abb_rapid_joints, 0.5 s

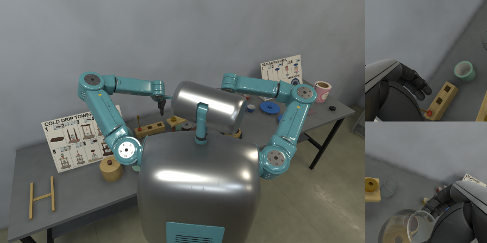R joints 116 32 -94 113 72 -88 87, 488 -107 399, 0 0 -100, 99 -12 0, 51, tips 15 12 125, 21 77 126, 4 78 125. L joints 131 44 -125 119 69 -67 91, 496 208 336, 0 0 -100, -98 -20 0, 46, tips 16 -16 124, 21 -77 126, 4 -77 125. Torso joints 353. Base. Camera -472 20 1104, 75 6 -65, 9 -100 2
T_ROB_R: MoveAbsJ [116.2,32.4,-94.3,113.0,71.8,-87.8,87.4], vmax, fine, tool0;
T_ROB_R: g_MoveTo 50.9;
T_ROB_R: Set_thumb [15.3,11.8,124.6];
T_ROB_R: Set_index [21.3,77.2,125.6];
T_ROB_R: Set_middle [4.0,78.3,125.5];
T_ROB_L: MoveAbsJ [130.8,43.6,-125.0,119.5,69.0,-66.7,91.3], vmax, fine, tool0;
T_ROB_L: g_MoveTo 46.3;
T_ROB_L: Set_thumb [16.0,-15.8,124.1];
T_ROB_L: Set_index [20.8,-76.9,125.6];
T_ROB_L: Set_middle [4.2,-77.4,124.8];
Set_torso [352.6];
Set_base [0.0,0.0,0.0];

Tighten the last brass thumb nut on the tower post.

T_ROB_R: MoveAbsJ [119.5,15.0,-88.3,95.1,78.8,-85.1,74.2], vmax, fine, tool0;
T_ROB_R: g_MoveTo 36.3;
T_ROB_R: Set_thumb [16.1,26.6,122.9];
T_ROB_R: Set_index [20.9,68.9,124.5];
T_ROB_R: Set_middle [4.6,72.3,124.2];
T_ROB_L: MoveAbsJ [120.6,52.4,-123.8,110.1,63.3,-55.4,71.8], vmax, fine, tool0;
T_ROB_L: Set_thumb [15.8,-15.9,124.1];
T_ROB_L: Set_index [20.8,-77.0,125.6];
T_ROB_L: Set_middle [4.3,-77.2,124.8];
Set_base [0.1,-0.1,0.0];
